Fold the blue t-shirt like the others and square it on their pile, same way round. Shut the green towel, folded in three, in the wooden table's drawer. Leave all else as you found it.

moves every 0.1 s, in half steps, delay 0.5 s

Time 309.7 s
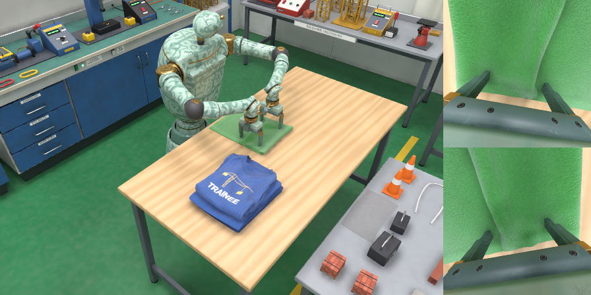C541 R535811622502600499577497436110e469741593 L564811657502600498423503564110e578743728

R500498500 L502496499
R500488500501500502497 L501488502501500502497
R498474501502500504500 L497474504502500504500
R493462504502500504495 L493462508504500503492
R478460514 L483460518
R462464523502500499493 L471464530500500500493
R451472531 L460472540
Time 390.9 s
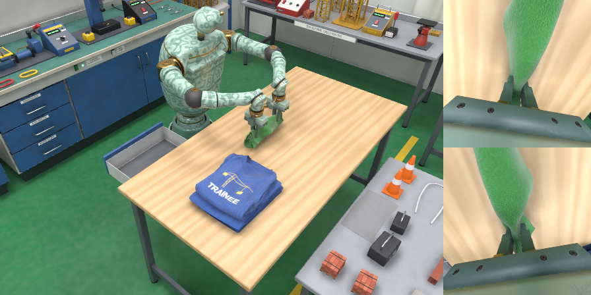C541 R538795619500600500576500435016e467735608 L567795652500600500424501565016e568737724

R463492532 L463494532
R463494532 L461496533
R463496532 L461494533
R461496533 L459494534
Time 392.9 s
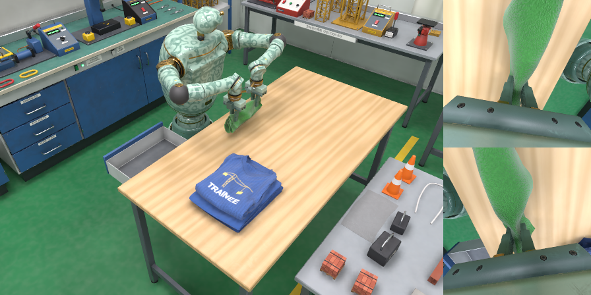C541 R513789639499600500577501437016e451727602 L542790673499600500423499564016e575727737

R495498503499498498500 L496496502 B471489500
B459485500
R495496503 B450482500
B444480500
B442479500
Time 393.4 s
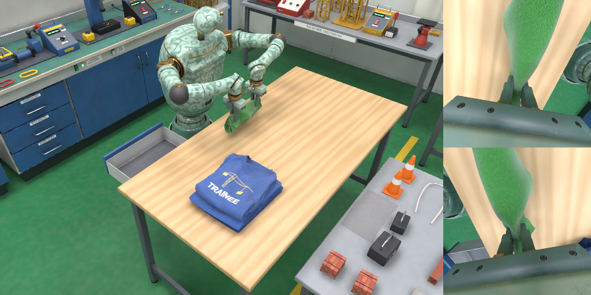C541 R512790640499600500577501437016e449727603 L541790673500600500422500563016e572727738

B443479500
B448481500
B455484500
B466488500
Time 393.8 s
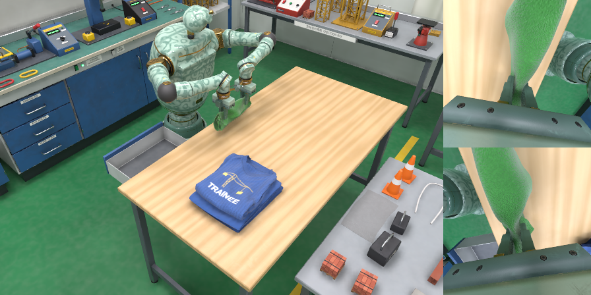C541 R494790646499600500578500437016e428727610 L522790679500600500422500563016e552727745

B478492500
B491496500
B498495500
B500489500
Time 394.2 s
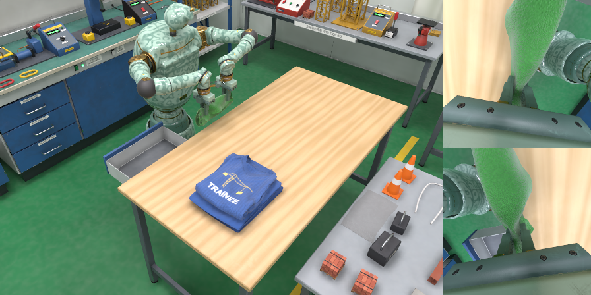C541 R470789655500600500578500437016e406727618 L498789688500600500422500563016e530727753

B498480500
B495472500
B494465500
B493459500
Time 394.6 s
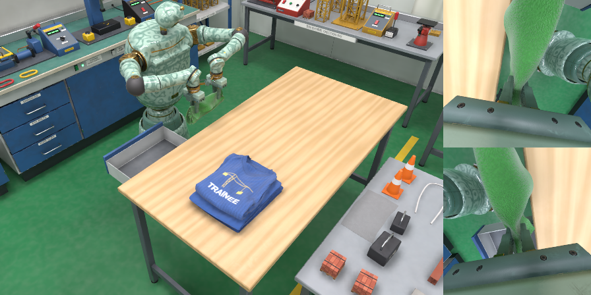C541 R462789657500600500578500437016e400727620 L490789691500600500422500563016e524727754

B493453500
B492448501
B491445501
B490443500
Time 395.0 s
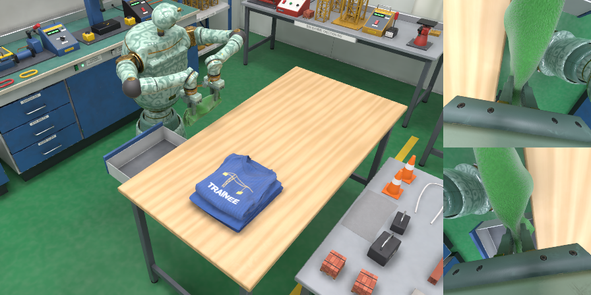C541 R453789650499600500578500437016e392727612 L482790683500600500422500563016e515727747

B490442500
B491442500
B491443501
B491445501
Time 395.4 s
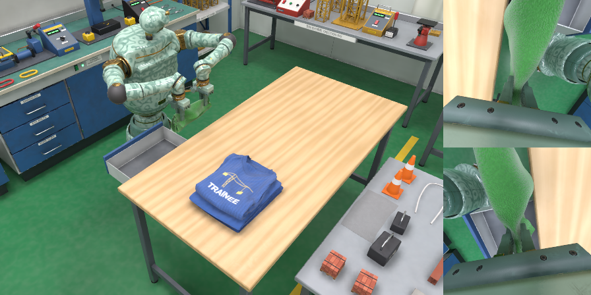C541 R440790637499600500578500437016e376727598 L468790670500600500422500563016e499727733

B492448500
L499498503500500500500 B493452500
B493458500
L501500502 B494464500
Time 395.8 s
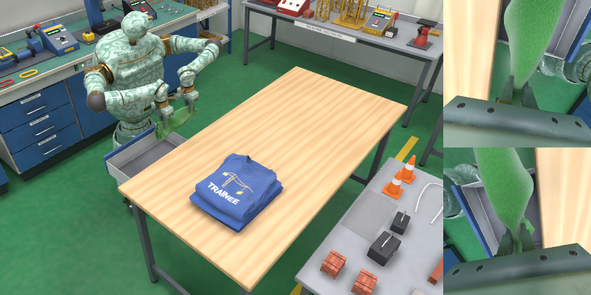C541 R421789620500600500578500437016e357727581 L449790654500600500422500563016e480727716

R499498503500500500500 B495471500
B497478501
B498487500
B499494500
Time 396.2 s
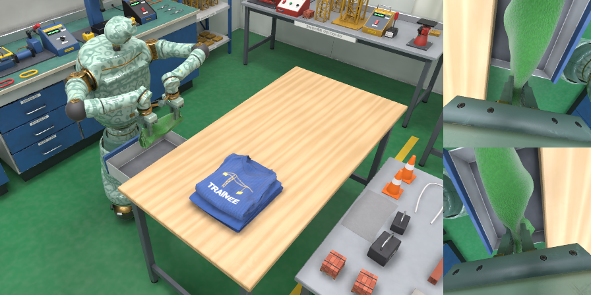C541 R403790604500600500578500437016e341727567 L432790638500600500422500563016e465727702

R502498504
hold
hold
hold
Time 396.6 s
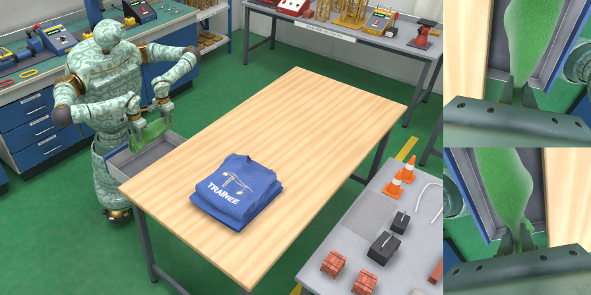C541 R396790598500600500578500437016e334727561 L424790631500600500422500563016e457727696

hold
R497506504 L496504502
R497514506 L495514503
R495530507 L492528507
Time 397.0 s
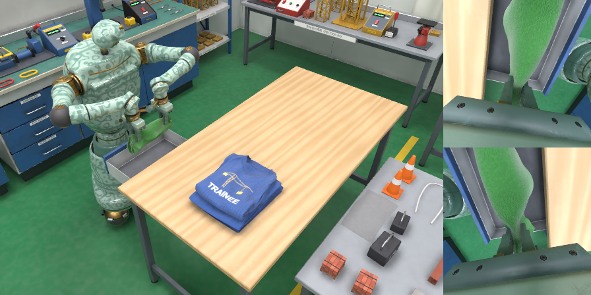C541 R396790598499600500578500437016e334727560 L424790631500600500422500563016e457727696

R491542509499498498500 L490542510500498500500
R490554510 L488554511
R490562510500498500500 L487562509
R489566508 L487566509500498500500
R490566507 L489566508
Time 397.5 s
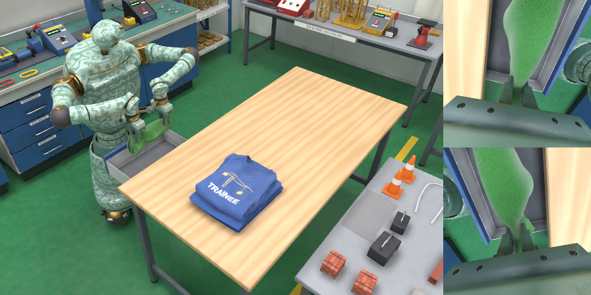C541 R395793599499600500578500437016e334729560 L423793632500600500422500563016e457729695

R492566507 L490566507
R492566507 L492566507
R494566506 L494566506
R495566503 L496564505
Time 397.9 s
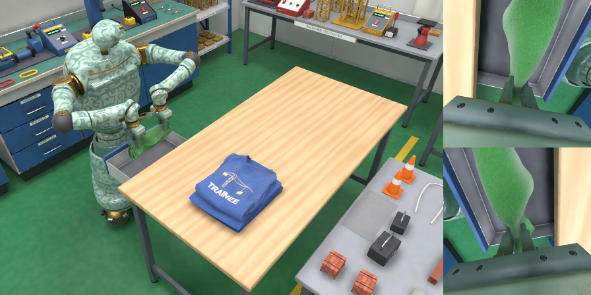C541 R393806601499600500578500438016e335737560 L421806634500600501422500562016e458737695

R496560502 L497558504
R496552502 L499550503
R498536501 L498536501
R498522501 L500522500
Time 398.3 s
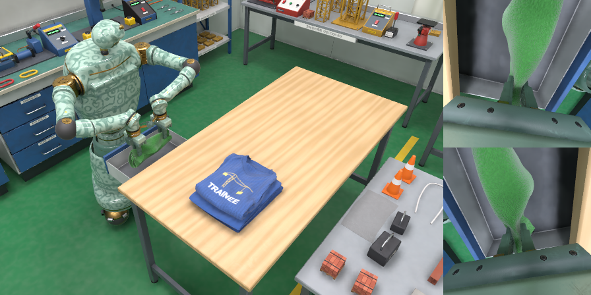C541 R392820602500600500579500438016e335747560 L419821635500600501421499562016e457747694

R500508500 L500510500
R500502500
hold
hold
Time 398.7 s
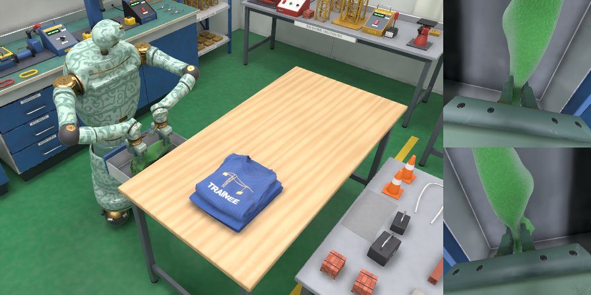C541 R391832602500600500578501438016e335754561 L419832636500600500421500562016e456755694

hold
R500502500 L500504500
R502508499 L502508499
R503512496 L504510498
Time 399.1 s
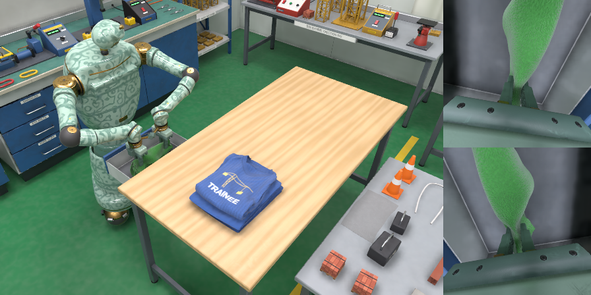C541 R391833602500600500578500438016e335755562 L419833636500600500422500562016e455756694

R504510495 L506510494
R508510493 L508512493
R511510492 L511510492
R511508492 L511508492
R511506492 L510506493
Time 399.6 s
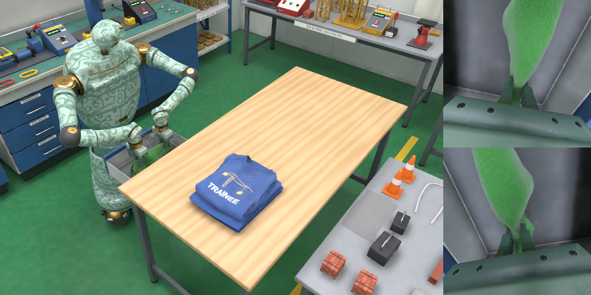C541 R391835602500600500578500438016e335756562 L419835635500600500422500562016e455757694

R506502494 L506502494
hold
hold
hold
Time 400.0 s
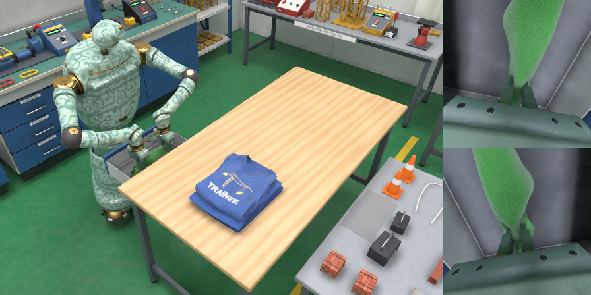C541 R394837600500600500578500438016e336757563 L422837633500600500422500562016e454759694

hold
R498504501 L498504501
R498506501 L498508501
R495508503 L496508505
R494508506 L494508506
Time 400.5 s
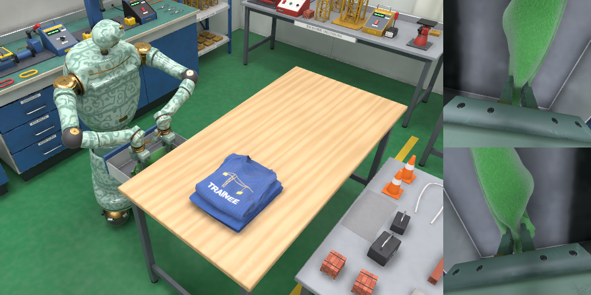C541 R395837599500600500578500438016e337758563 L422837633500600500422500562016e454759694

R490508507 L490508507
R490508510 L489508508
R490508510 L490508510
R490508510 L490508510
R490508507 L490508507
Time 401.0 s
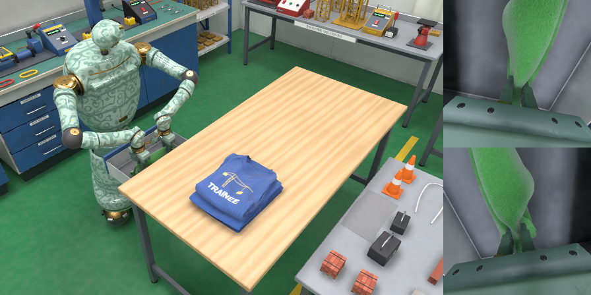C541 R394839600500600500578500438016e336759563 L422839633500600500422500562016e454760694

R493506504 L494506506
R496502502
L499500503
R499500503 L498500501
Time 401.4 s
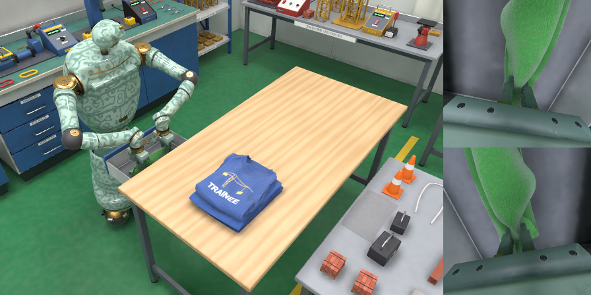C541 R392841602500600500578500438016e336760563 L420841635500600500422500562016e454761694

hold
hold
hold
hold
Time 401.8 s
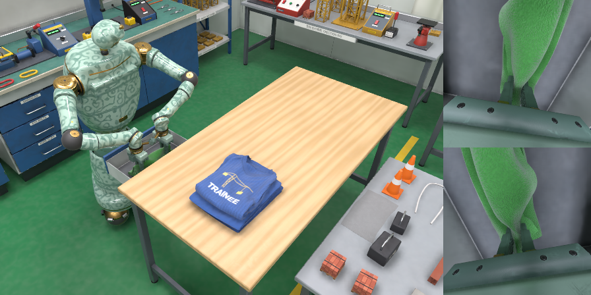C541 R391842602500600500578500438015e335761563 L419842636500600500422500562016e454762694

R500500500
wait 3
R498502501 L498502501
R496506502 L497506504
R496510502 L497510504
R497510504 L497510504
R497510504 L496508502
R496508502 L498506501
R496506502
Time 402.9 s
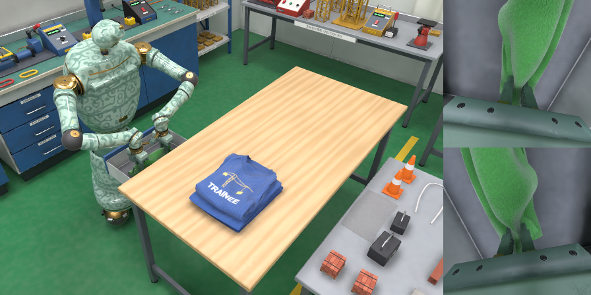C541 R391843603500600500578500438015e335761563 L418843636500600500422500562016e453763694

hold
hold
L498504501
hold
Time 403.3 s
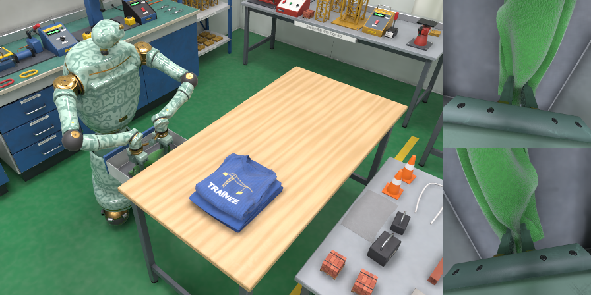C541 R391844603500600500578500438015e335762564 L418844636500600500422500562016e453764694

R498506501
L501504502
R496504502
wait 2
R498504501
hold
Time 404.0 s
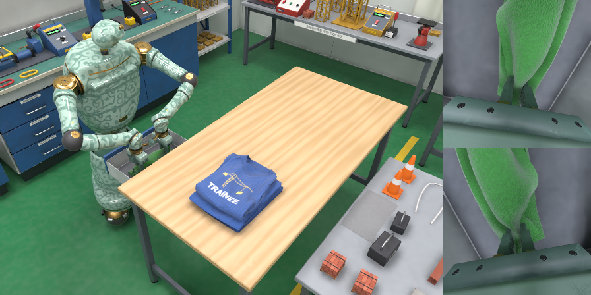C541 R390844603500600500578500438015e335762564 L418845636500600500422500562016e453764694

hold
R498502501
hold
hold
R498504501
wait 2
R498504501500500500510 L498504501500500500510
R498504501500500500505 L498504501500500500504
hold
R498500501500500500497
hold
R498502501
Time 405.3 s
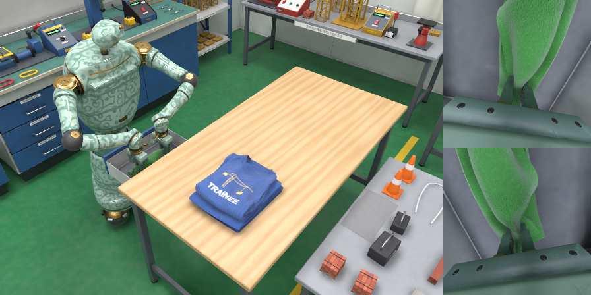C541 R391844603500600500578500438015e335762564 L418845636500600500422500562016e453764694

hold
hold
hold
hold
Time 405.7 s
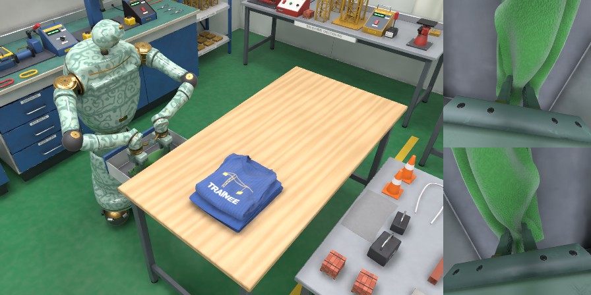C541 R390844603500600500578500438020e335762564 L418845636500600500422500562021e453764694

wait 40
R498502501501500502504 L500502500500500500503
hold
hold
hold
R500502500500500500504 L499502503500500500504
hold
L500502500
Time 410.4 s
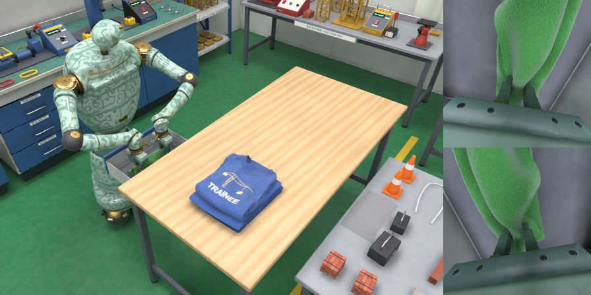C541 R390845603500600500578500438024e335762564 L418845636500600500422500562025e453764694

R498504501
R498504501500500500504 L500502500500500500503
hold
R500502500500500500504 L498500501500500500504
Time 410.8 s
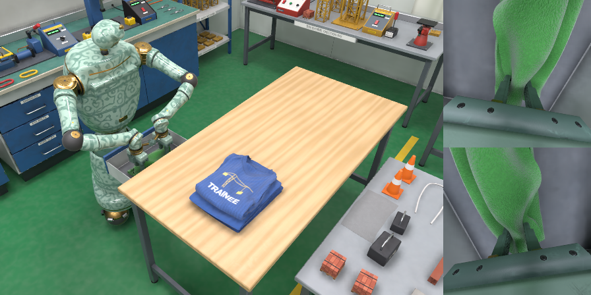C541 R390845603500600500578500438028e335762564 L418845636500600500422500562029e453764695

L498502501
R500502500500500500504 L500502500500500500505
L500504500
R498502501
hold
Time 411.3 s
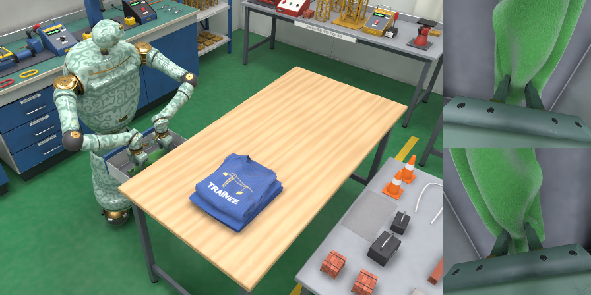C541 R390845603500600500579500438036e335762564 L418845636500600500422500562036e453764694

R498504501
hold
hold
hold
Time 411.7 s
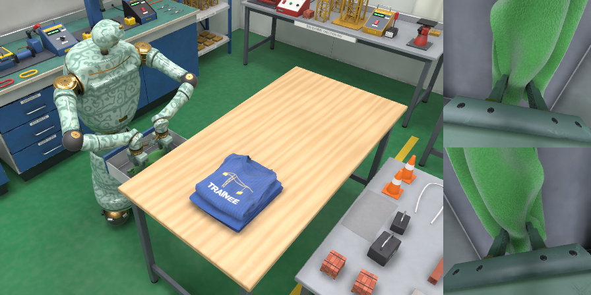C541 R390845603500600500579500438040e335763564 L418846636500600500422500562041e453764694

R500502500500500500507 L498502501500500500506
hold
hold
R498504501 L500502500
R498504501500500500507 L500502500500500500508
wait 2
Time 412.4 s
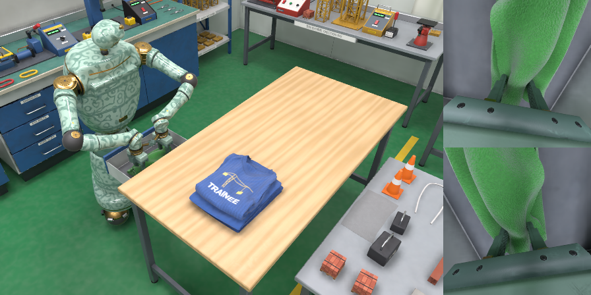C541 R390845603500600500579500438047e335763564 L418846636500600500422500562047e453764694

L498504501
hold
hold
hold
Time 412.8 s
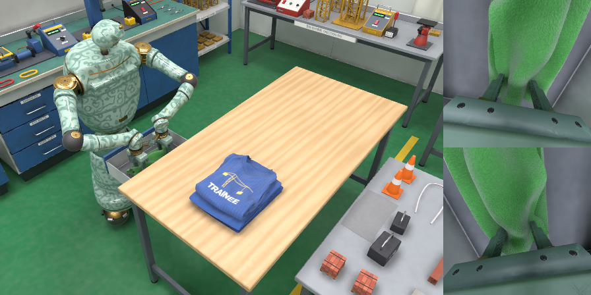C541 R390845603500600500579500438054e335763564 L418846636500600500422500562054e453764694

R500504500
L500504500
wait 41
R498504501500500500507 L500502500500500500507
hold
hold
hold
hold
hold
hold
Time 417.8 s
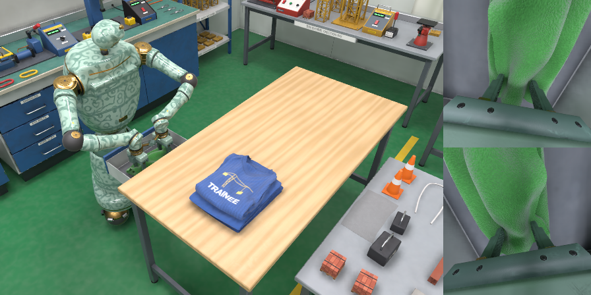C541 R390845603500600500579500438061e335763564 L418846636500600500422500562061e453764694

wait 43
R499504498501500502508 L498502501500500500507
hold
R500504500500500500500
hold
R498504501500500500507 L501502502500500500507
hold
L500504500
hold
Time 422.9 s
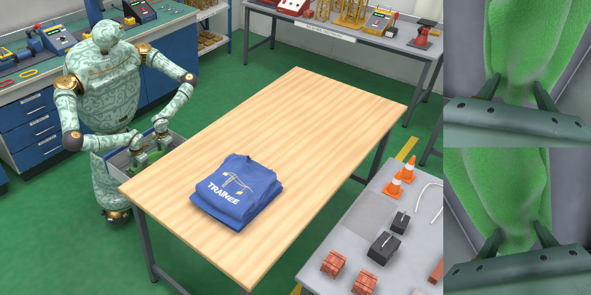C541 R390846603500600500579500438068e336763564 L418846636500600500421500562068e453764694

R498502501500500500507 L500504500500500500507
hold
R500504500
hold
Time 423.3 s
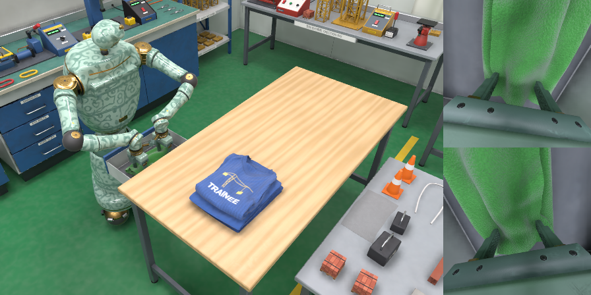C541 R390846603500600500579500438075e336763564 L418846636500600500421500562075e453764694

R500504500500500500507 L500504500500500500507
hold
hold
hold
R500504500500500500508 L499502503500500500508
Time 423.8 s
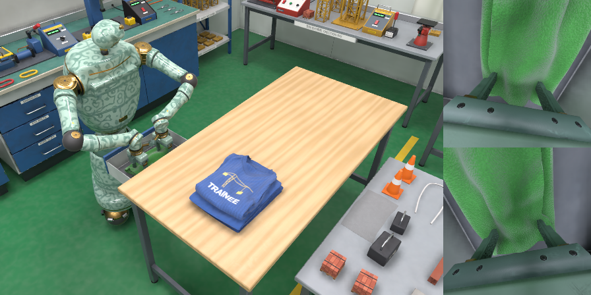C541 R390846603500600500579500438082e336763564 L418846636500600500421500562082e453765694

hold
L500504500
hold
hold
hold
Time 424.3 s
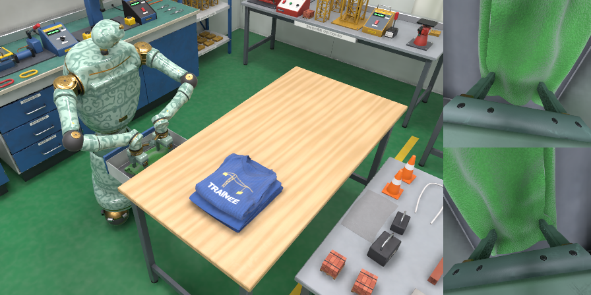C541 R390846603500600500579500438097e336763564 L418846636500600500421500562097e453765695

hold
hold
hold
hold
hold
hold
hold
hold
hold
hold
hold
hold
L500504500
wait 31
R497504499500500500507 L500504500500500500506
hold
hold
R500504500 L498502501
R500504500500500500507 L498502501500500500508
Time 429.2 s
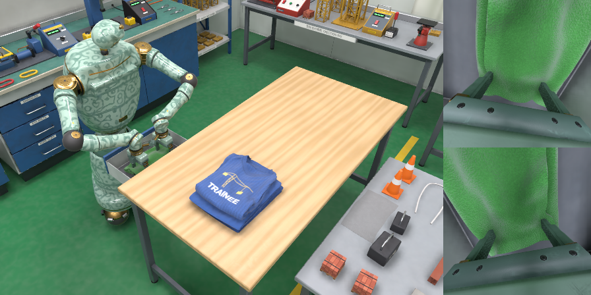C541 R390846603500600500579500438098e336763564 L418846636500600500421500562097e453765694

hold
hold
L501504502
hold
hold
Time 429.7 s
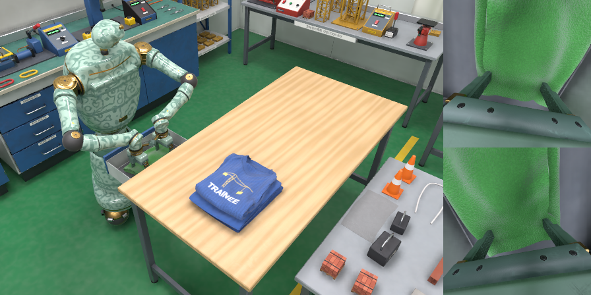C541 R390846603500600500579500438110e335763564 L418846636500600500421500562110e453765694

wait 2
R497500499 L503500501
R497498499 L503498501
R498496501 L503494501
R498492501 L500492500
R498486501 L500486500
R500478500 L500476500
R500464500 L500464500
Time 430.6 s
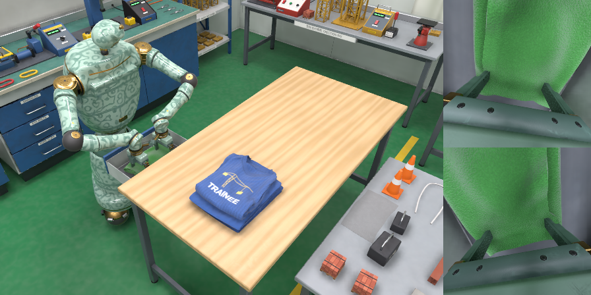C541 R390845603500600500579500438110e335763564 L418845636500600500421500562110e453764695

R501450502 L500452500
R499436503 L498436501
R499424503 L498424501
R500418500 L498418501
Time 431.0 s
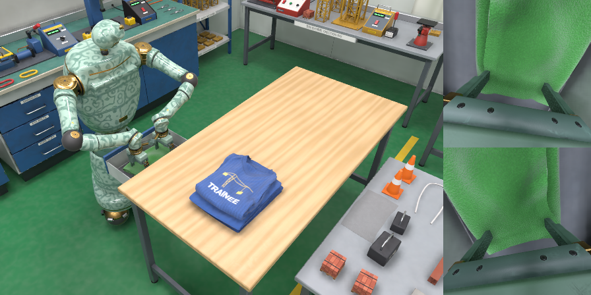C541 R390843603500600500579500438110e335761563 L418843636500600500421500562110e454762695

R500418500 L498418501
R499428503 L498428501
R499440503 L500440500
R500456500 L500456500
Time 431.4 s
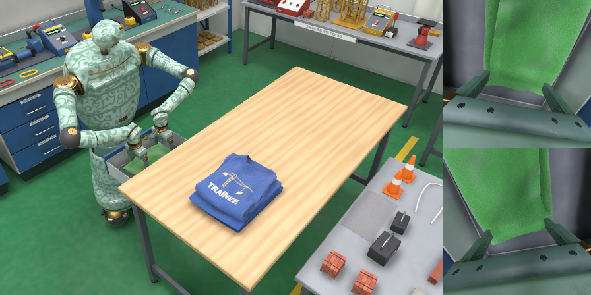C541 R390832603500600500579500438110e334753561 L418832636500600500421500562110e456754695

R500470500 L501470502
R498486501
L498496501
R500500500
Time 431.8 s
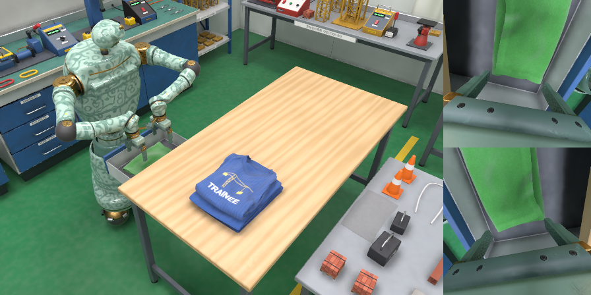C541 R390814603500600500579500438110e334743560 L418814636500600500421500562110e458743695

hold
hold
R499506503 L499506503
R497516504 L499514503
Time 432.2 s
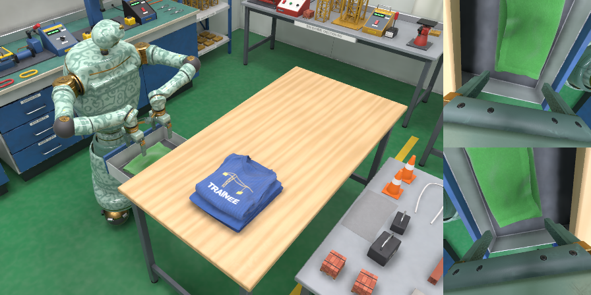C541 R390810603500600500579500438110e334741559 L418810636500600500421500562110e458740695

R497530504501500502500 L501528506501500502500
R496540502502500504500 L500542509502500504500
R496552505504500503500 L499554512502500504500
R494558506504500503500 L499558512504500503500
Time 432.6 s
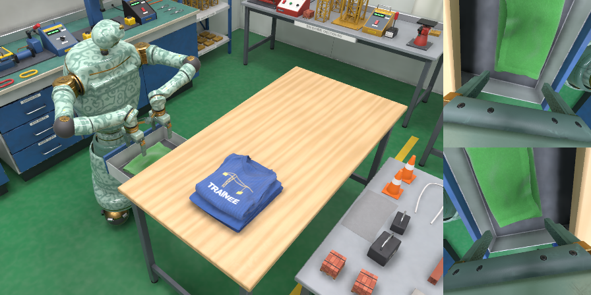C541 R390811603500600500579500438110e334741560 L418811637500600500421500562110e458740695

R494562506 L499560510
R496562505501500502500 L500562509501500502500
R495562503501500502500 L500562509501500502500
R495560503 L499560507501500502500
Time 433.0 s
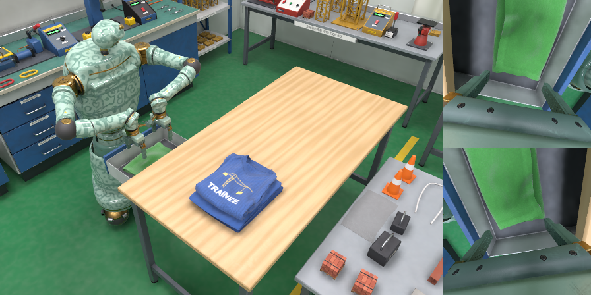C541 R390817604498600501579502438110e335746560 L418818638498600501421498562110e458746696

R496556502 L498556505
R498548501500500500500 L499548503
R498534501 L499534503
R498520501 L500520500
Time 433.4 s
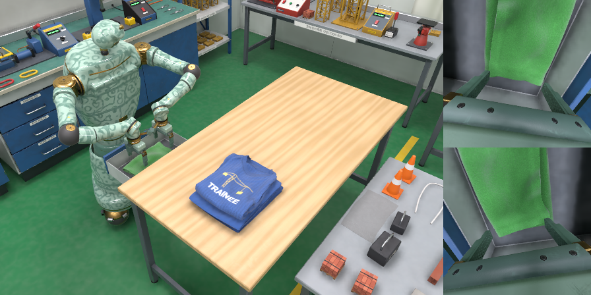C541 R389833605496600503579505438110e335755562 L418833640497600503421495562110e457756697

R500508500 L500508500
hold
L498500501
R498500501
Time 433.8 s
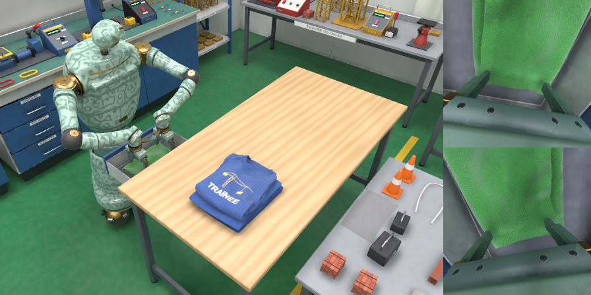C541 R388843605496600503579506438110e336762564 L418843641496600504421495562110e455763698

hold
hold
R500502500 L500502500
hold
R500504500 L500504500
